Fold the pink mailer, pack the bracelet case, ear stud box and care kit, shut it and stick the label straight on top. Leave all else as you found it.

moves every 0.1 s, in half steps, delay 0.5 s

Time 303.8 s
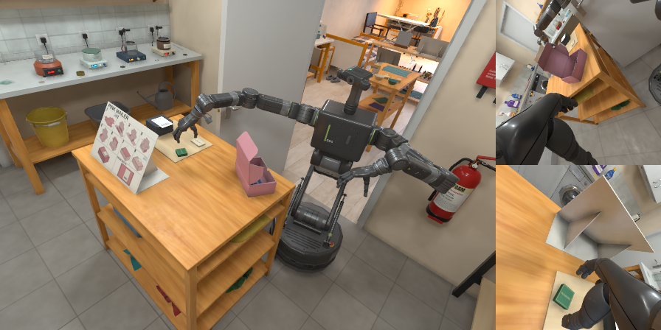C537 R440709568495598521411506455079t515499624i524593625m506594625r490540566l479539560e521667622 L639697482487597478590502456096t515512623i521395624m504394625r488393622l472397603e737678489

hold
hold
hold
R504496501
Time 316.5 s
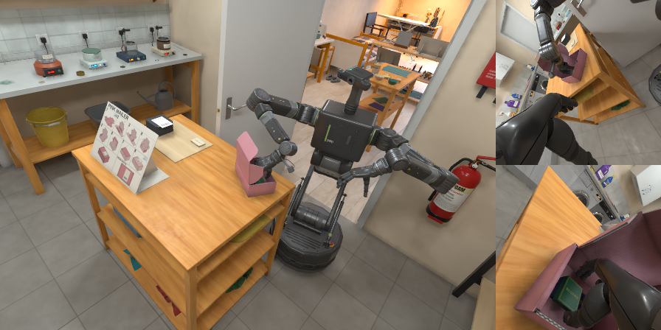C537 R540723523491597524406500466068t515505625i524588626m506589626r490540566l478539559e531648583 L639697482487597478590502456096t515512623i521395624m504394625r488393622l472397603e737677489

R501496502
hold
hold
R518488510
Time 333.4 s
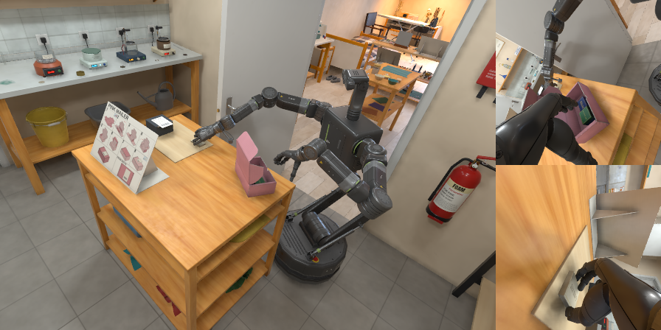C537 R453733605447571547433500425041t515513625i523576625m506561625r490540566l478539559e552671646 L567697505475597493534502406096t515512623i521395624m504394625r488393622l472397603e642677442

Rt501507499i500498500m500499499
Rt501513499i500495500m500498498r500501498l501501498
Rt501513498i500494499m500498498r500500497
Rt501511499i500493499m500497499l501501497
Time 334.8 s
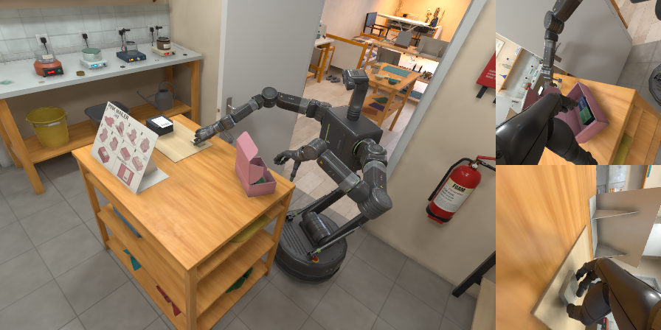C537 R453733605447571547433500425029t514518624i524576625m506548623r491540560l479540554e552671646 L567697505475597493534502406096t515512623i521395624m504394625r488393622l472397603e642677442

Rt502493500i500504500m500503500
Rt502491500i500506500m500508501r500500501l500500501
Rt503486500i500510500m500518502r500500502l500500502
Rt502485500i500516500m500530502r499501503
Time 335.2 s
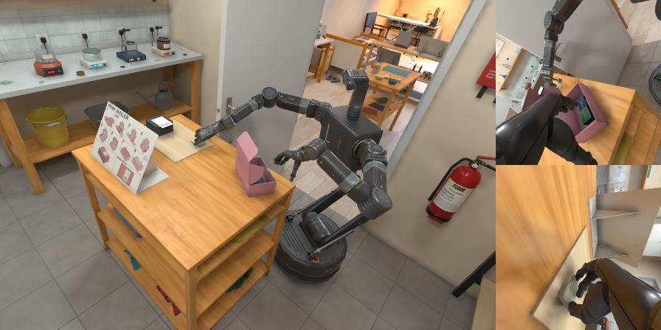C537 R453733604447571547434500425026t512521624i524576626m506549623r491540560l479540554e552671646 L567697505475597493535502406096t515512623i521395624m504394625r488393622l472397603e642677442

Rt501487500i500521499m500531501r499501503l500500502
Rt500495500i500517498m500522500r500500502l500500502
Rt500501500i500510498r500500502
R502496499t500504500i500498500r500500502l500500501
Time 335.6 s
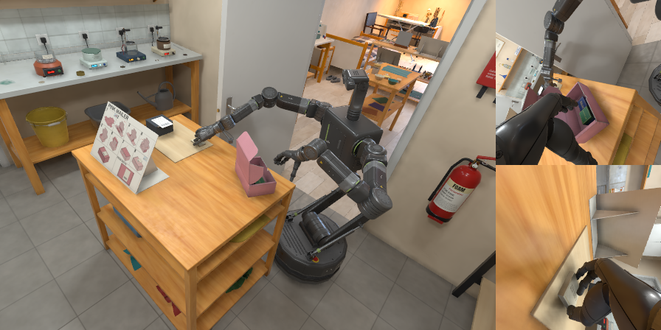C537 R453733605447571547433500425041t514512624i523581626m506555624r491540561l478540555e552671646 L567697505475597493534502406096t515512623i521395624m504394625r488393622l472397603e642677442

Ri500492501l500500501
Ri500491501
Ri500493501
Ri500495500l501499501
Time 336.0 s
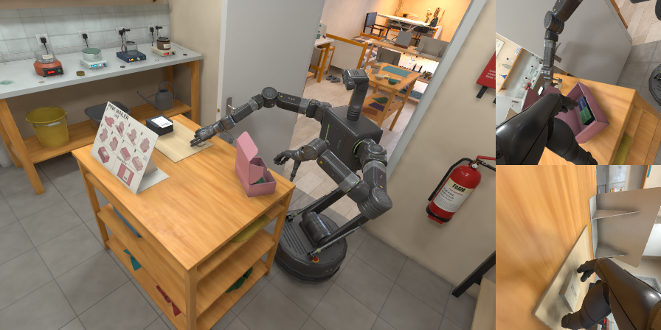C537 R453734605447571547433500425083t515499624i523603624m506589625r490541564l478540558e552671646 L567697505475597493534502406096t515512623i521395624m504394625r488393622l472397603e642677442

hold
hold
hold
R503480501e499486498
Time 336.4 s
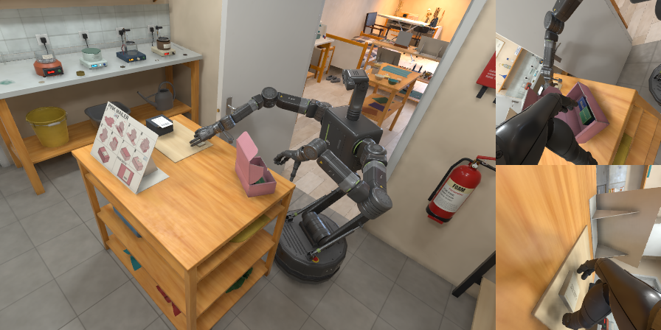C537 R453733605447571547433500425076t515502624i523596625m506591625r490541566l478540559e552671646 L567697505475597493534502406096t515512623i521395624m504394625r488393622l472397603e642677442

R503464501e499476498
R502448499
R503446501
R503448501
R503454501
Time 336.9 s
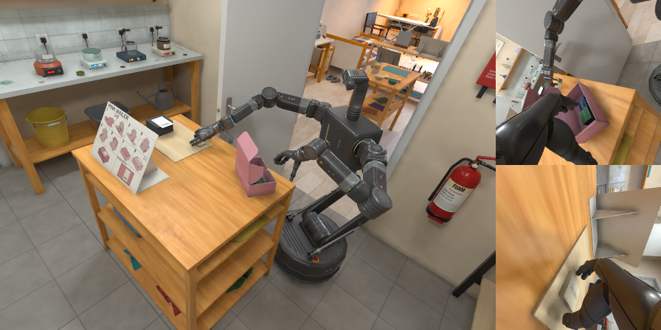C537 R453733605447571547433500425074t515502624i523592625m506591625r490541566l479539560e552670646 L567697505475597493535502406096t515512623i521395624m504394625r488393622l472397603e642677442

R502470499
hold
hold
hold
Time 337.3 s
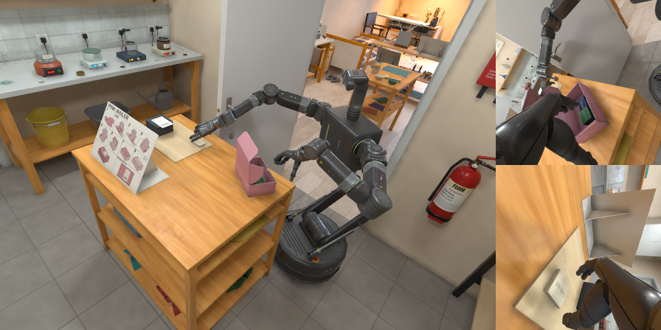C537 R453723605447571547433500425074t515502624i523592625m506591625r490541566l479539560e553665647 L567697505475597493534502406096t515512623i521395624m504394625r488393622l472397603e642678442

R503518501500498500500
R505540502500496500500
R503554503
R503550501
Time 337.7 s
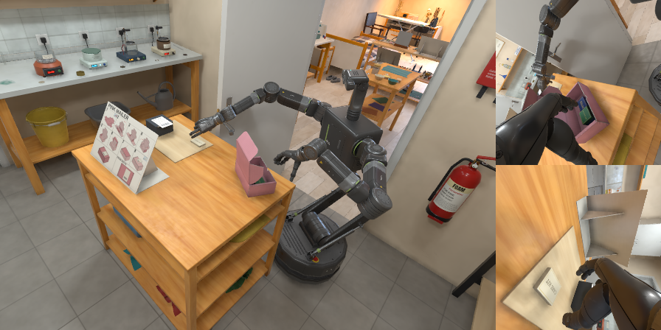C537 R453720605447571547433500425074t515502624i523592625m506591625r490541566l479539560e553663648 L567697505475597493534502406096t515512623i521395624m504394625r488393622l472397603e642678442

R502542499
R503532501e497514492
R503518501
hold
hold
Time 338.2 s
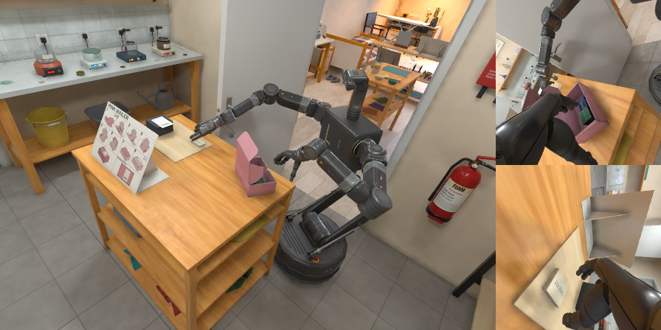C537 R453727605447571546435500424074t515502624i523592625m506591625r490541566l479539560e552668647 L567697505475597493534502406096t515512623i521395624m504394625r488393622l472397603e642678442

R502498499500498500500
hold
hold
hold
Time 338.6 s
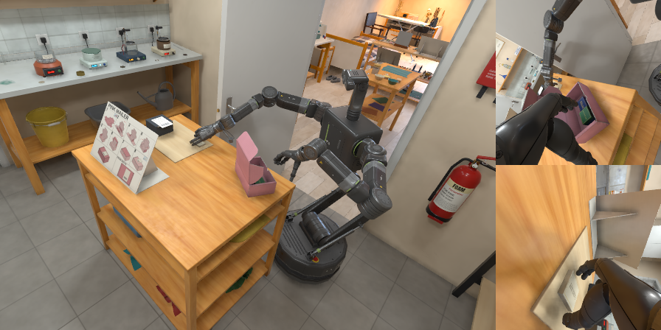C537 R453733605446571546435500424074t515502624i523592625m506591625r490541566l479539560e552670647 L567697505475597493534502406096t515512623i521395624m504394625r488393622l472397603e642678442

Rt500505500i500494500m500495500
hold
Rt500505500i501494500m500495500
Rt500505500i501494500m500495500
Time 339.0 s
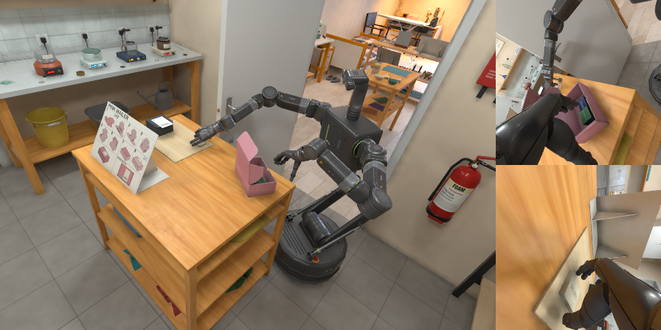C537 R453733605446571546435500424074t515502624i523592625m506591625r490541566l479539560e552670647 L567697505475597493534502406096t515512623i521395624m504394625r488393622l472397603e642678442

Rt500505500i500494500m500495500
Rt500504500i500494500m500495500
R503498501t500504500i500495500m500495500
Rt500504500i500495500m500495500
Rt500504500i500495500m500495500
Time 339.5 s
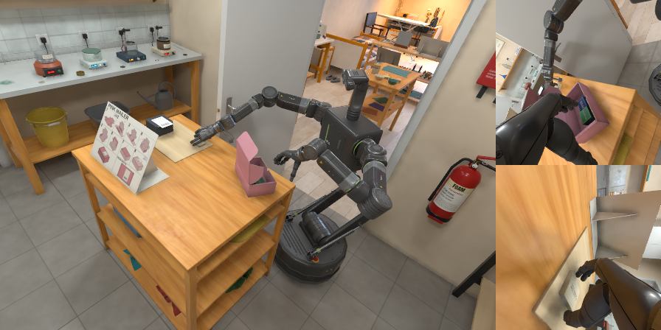C537 R453733605446571546435500424064t515507624i523586625m506586625r490541566l479539560e552670647 L567697505475597493534502406096t515512623i521395624m504394625r488393622l472397603e642678442

Rt500504500i500495500m500495500
Rt500504500i500495500m500495500
Rt500499500i500501500m500495500
Ri500501500m500495500
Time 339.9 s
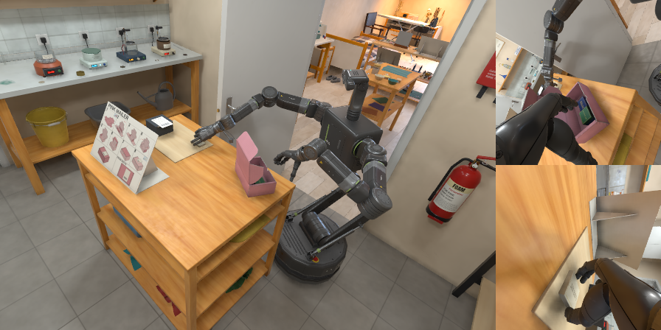C537 R453733605446571546435500424052t515513624i523580625m506579625r490541566l479539560e552670647 L567697505475597493534502406096t515512623i521395624m504394625r488393622l472397603e642678442

Rm500495500
Rm500495500
Rm500495500
Rm500495500
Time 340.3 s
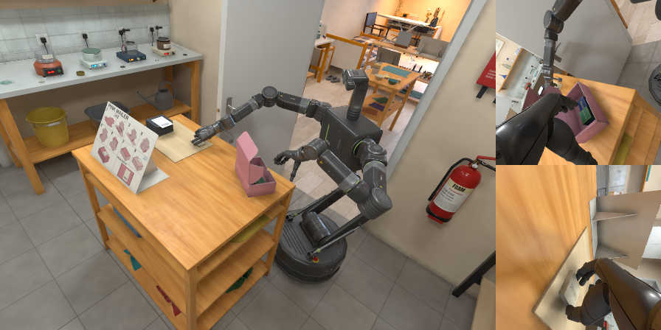C537 R453733605446571546435500424045t515515624i523577625m506573625r490541566l479539560e552670647 L567697505475597493534502406096t515512623i521395624m504394625r488393622l472397603e642678442

Rm500495500
Rm500495500
Rm500495500
Rm500495500
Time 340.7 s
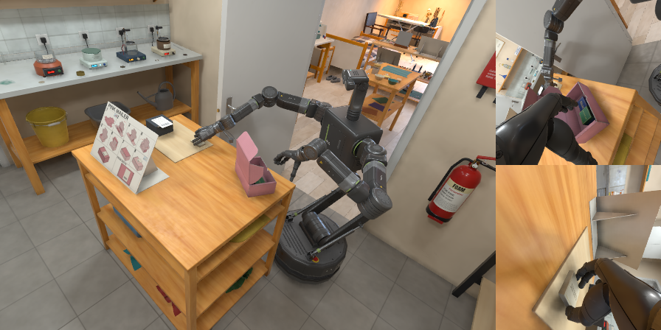C537 R453733605446571546435500424043t515514624i523578625m506566625r490541566l479539560e552670647 L567697505475597493534502406096t515512623i521395624m504394625r488393622l472397603e642678442

Rm500495500
Rm500495500
Rm500495500
Rt500507500i500498500m500499499
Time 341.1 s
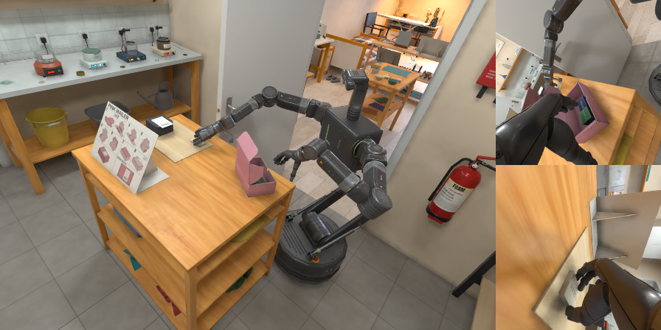C537 R453733605446571546435500424040t515514624i523578625m506560625r490541566l479539560e552670647 L567697505475597493534502406096t515512623i521395624m504394625r488393622l472397603e642678442

Rt501513499i500495500m500497498r500500497l500500498
Rt501513499i500494500l501500497
Ri500492499m500496498r500500497
Rt501511498i500491499m500497499r500500497l501501497
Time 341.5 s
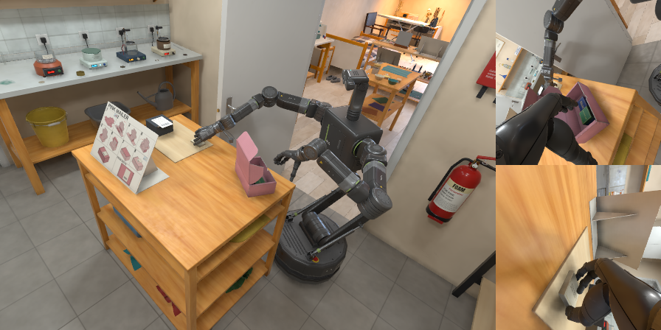C537 R453733605446571546435500424037t515514624i523578625m506554626r490541566l479539560e552670647 L567697505475597493534502406096t515512623i521395624m504394625r488393622l472397603e642678442

Rt502512498i499490498m500497499r500500497
Rt502512498r500500497l500500498
Rt503513498m500498499r500500497l500500498
Rt503514497i499491499m500498499l500500498
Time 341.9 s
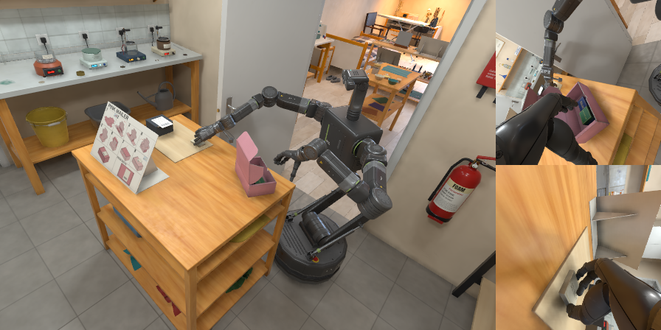C537 R453733605446571546435500424031t514518625i524578626m506551624r490541563l479539557e552670647 L567697505475597493534502406096t515512623i521395624m504394625r488393622l472397603e642678442

Rt503511498i500493499
Rt501503499i500497499m500501500r500500501l500500501
Rt500498500i500499500m500502501
Rt500497500i499500500m500503501
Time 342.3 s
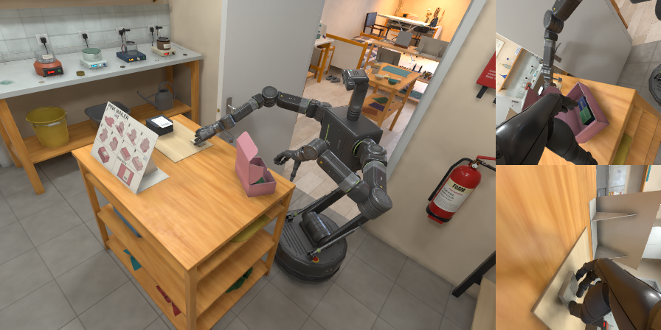C537 R453733605446571546435500424023t513523624i523575625m506547622r490540560l479540554e552670647 L567697505475597493535502406096t515512623i521395624m504394625r488393622l472397603e642678442

Rt501497500i499501500m500503500
Rt501496500i500502500m500503500
Rt501493501i500506500m500508501r500500501l501500501
Rt503486501i500511500m500520502r500500502l500500502
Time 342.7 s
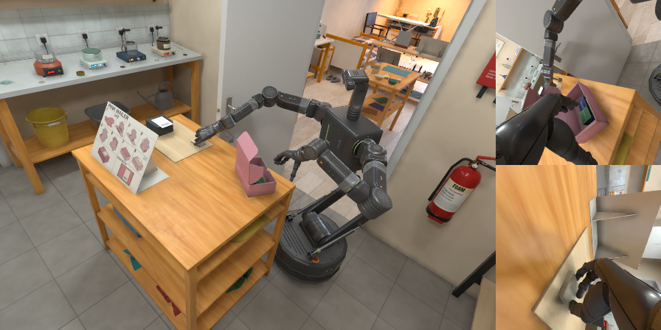C537 R453733605446571546435500424022t513524624i524576625m506546622r490540559l479540554e552670647 L567697505475597493534502406096t515512623i521395624m504394625r488393622l472397603e642678442

Rt504479500i500515500m500526502
Rt504478499i500517500m500527502r500500502l500500502
Rt501490500i501515499m500523501r500500502
Rt499500501i501511499r500500502l500500502
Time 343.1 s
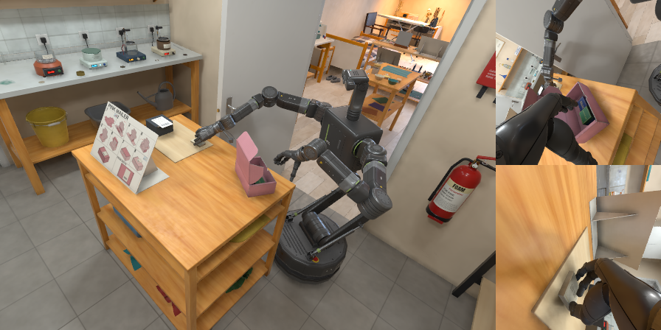C537 R453733605446571546435500424028t512521623i523578625m506550622r490540560l478540554e552670647 L567697505475597493534502406096t515512623i521395624m504394625r488393622l472397603e642678442

Rt499505501i500502500r500500502
Ri500496500m500503500r500500502l500500502
Ri500493501r500500502
Ri500495500
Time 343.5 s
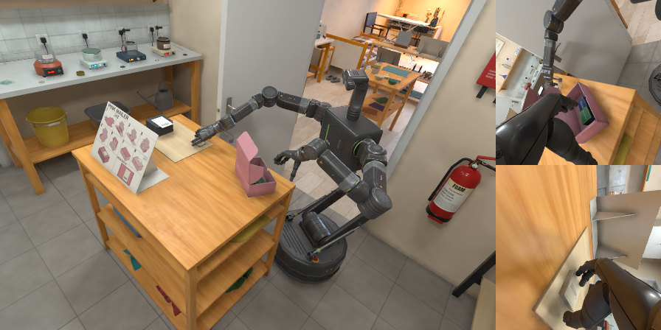C537 R453733605446571546435500424075t516498624i523597626m506580625r490540563l478540557e552670647 L567697505475597493534502406096t515512623i521395624m504394625r488393622l472397603e642678442

Ri500495500l501499501
hold
R503488501
R503472501
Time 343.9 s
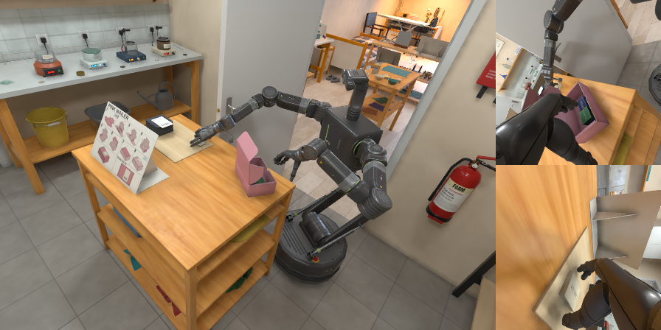C537 R453733605446571546435500424078t515502625i524599625m506591625r490540565l478540559e552670647 L567697505475597493534502406096t515512623i521395624m504394625r488393622l472397603e642678442

R503456501i500499500
R502448499i500498500
R502448499
R502450499
R503460501
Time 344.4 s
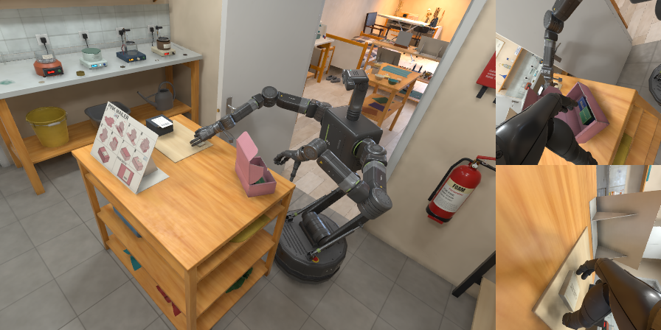C537 R453732605446571546435500424076t515502625i524594625m506591625r490540566l479539560e552669647 L567697505475597493534502406096t515512623i521395624m504394625r488393622l472397603e642678442

R503478501
R502492499
hold
hold
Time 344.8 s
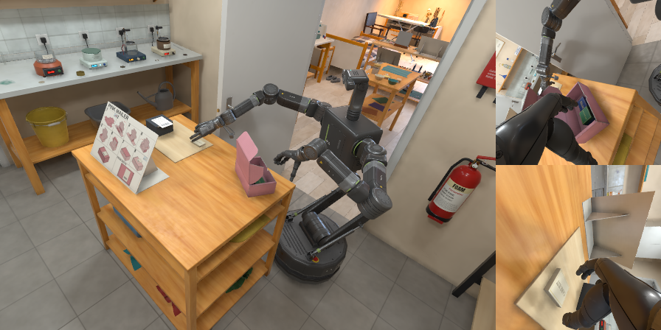C537 R453723605446571546435500424075t515502625i524592625m506592625r490540566l479539560e553665648 L567697505475597493534502406096t515512623i521395624m504394625r488393622l472397603e642678442

R501502504490500489500
R500508506479498476500
R499510509472498469500
R498510507470498470500
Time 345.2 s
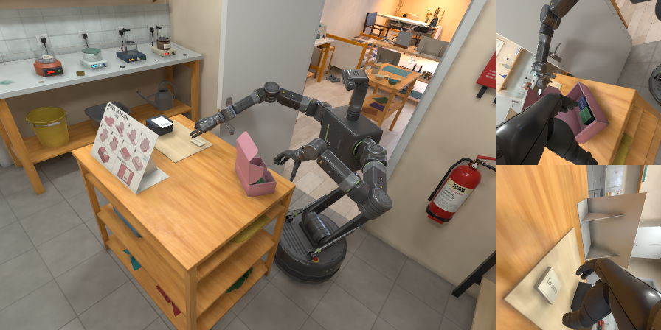C537 R453720605446571546435500424075t515502625i524592625m506592625r490540566l479539560e553664649 L567697505475597493534502406096t515512623i521395624m504394625r488393622l472397603e642678442

R500510506470498470500
R500512506472496469500
R500516506475496471500
R499522504476498474500
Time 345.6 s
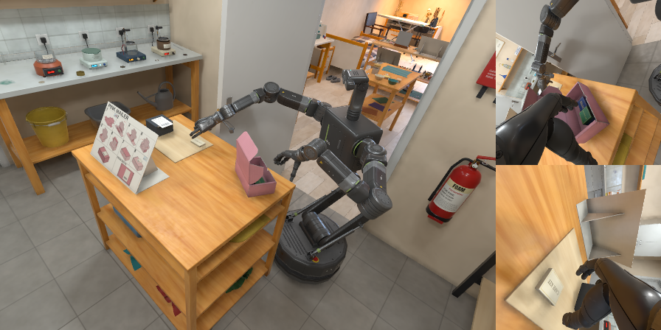C537 R453721605454579539436500423075t515502625i524592625m506592625r490540566l479539560e553665648 L567697505475597493534502406096t515512623i521395624m504394625r488393622l472397603e642678442

R501532502484498484500
R503540501
R503540501499500498500
R502532499
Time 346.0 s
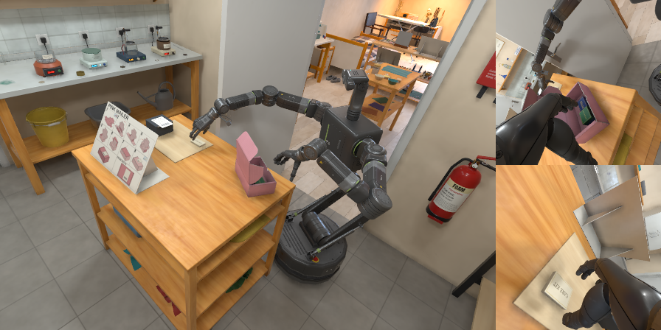C537 R453724606471593522437499422075t515502625i524592625m506592625r490540566l479539560e551672645 L567697505475597493534502406096t515512623i521395624m504394625r488393622l472397603e642678442

R502516499
hold
hold
hold
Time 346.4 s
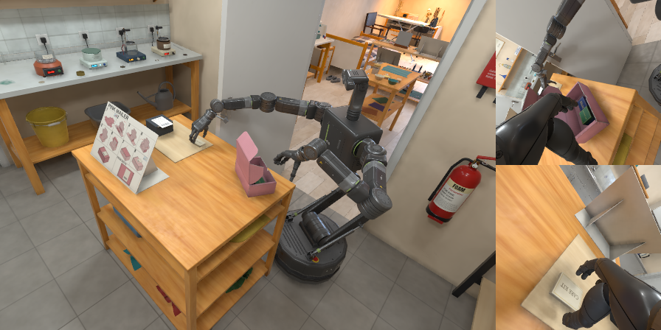C537 R453732606480597513438498422075t515502625i524592625m506592625r490540566l479539560e550678640 L567697505475597493534502406096t515512623i521395624m504394625r488393622l472397603e642678442

Rt501504500i500495500m500495500
hold
Rm500495500
Rt500504500i500494500m500495500
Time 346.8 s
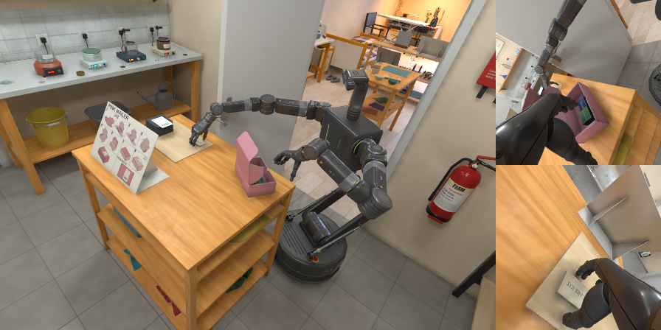C537 R453734606480597513437498422074t515502625i523591625m506592625r490540566l479539560e550679639 L567697505475597493534502406096t515512623i521395624m504394625r488393622l472397603e642678442

Rt500505500m500495500
Ri501494500m500495500
Rt501505500i501494500m500495500
Rt501505500i500493501m500495500
Rt501505500m500495500
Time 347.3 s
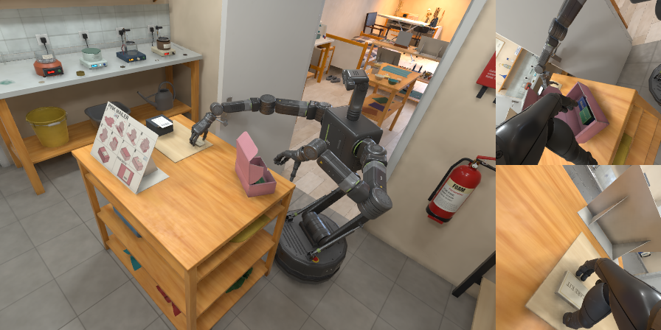C537 R453734606480597513437498422070t515503624i523590625m506586625r490540566l479539560e550679639 L567697505475597493535502406096t515512623i521395624m504394625r488393622l472397603e642678442

Rt501505500m500495500
Rt500505500i500496500m500495500
Rt500505500m500495500
Rt500505500m500495500
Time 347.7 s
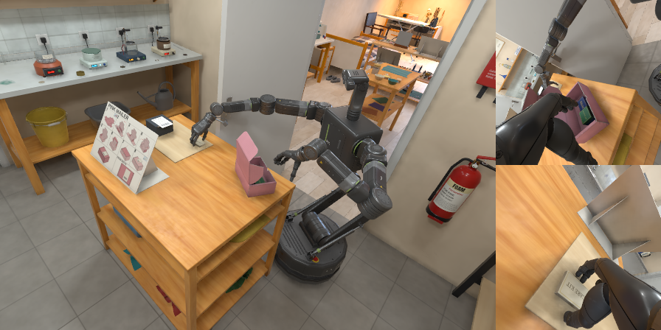C537 R453734606480597513437498422063t514506624i524588625m506580625r490540566l479539560e550679639 L567697505475597493534502406096t515512623i521395624m504394625r488393622l472397603e642678442

Rt501500500i500496500m500500499
Rm500500499
Ri501495500
hold
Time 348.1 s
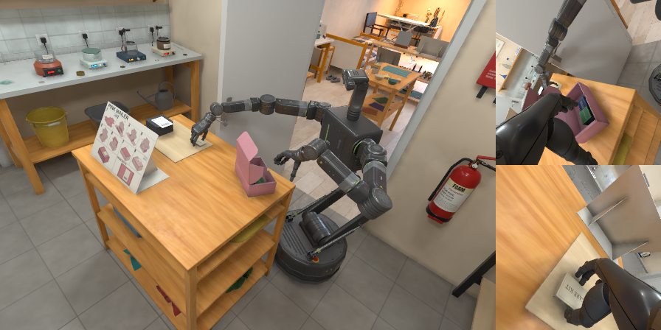C537 R453734605480597513437497422055t515511624i523587626m506574626r490540566l479539560e550679639 L567697505475597493534502406096t515512623i521395624m504394625r488393622l472397603e642678442

hold
Ri500495500
Rt500505500i500498500m500498500
Rt501513499i500494500m500495499r500500498l500501498
Rt501521497i499490499m500491497r500500497l500500497
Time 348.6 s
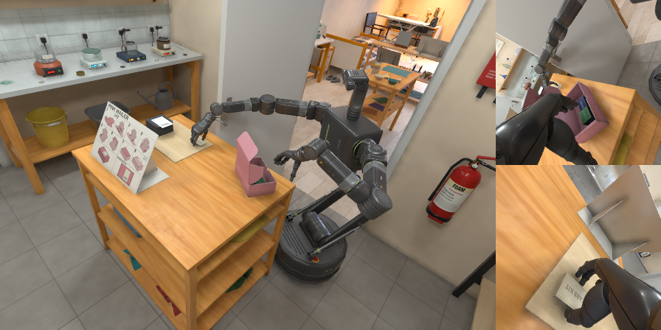C537 R453734605480597513437497422055t515510624i524586625m506574625r490540566l479539560e550679639 L567697505475597493534502406096t515512623i521395624m504394625r488393622l472397603e642678442

Rt501522497i499488500m500490497l501500497
R503504503t501522496i499488499m500486496r500500497l501500497
Rm499483495r500500497
Rt500520496i500493499m499481494l500500498
Rt500521496i501496500r500500497l500500498
R504500505
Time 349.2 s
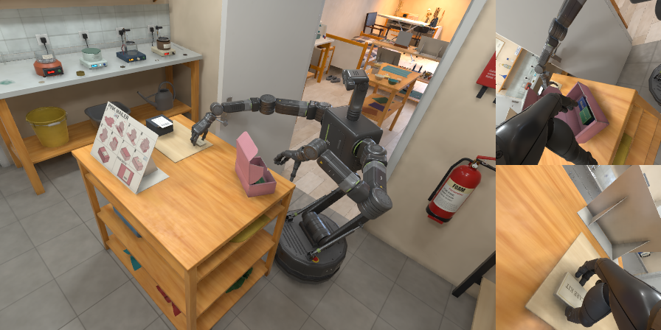C537 R453734606480597513437498422049t515515624i523582625m506575625r490540564l479539558e550679639 L567697505475597493534502406096t515512623i521395624m504394625r488393622l472397603e642678442

R503484503r499500497l500501498
R504466501
R509454490507504502500e501460508
R519456476515508501500t499521496r500501499l500501499 L505496496
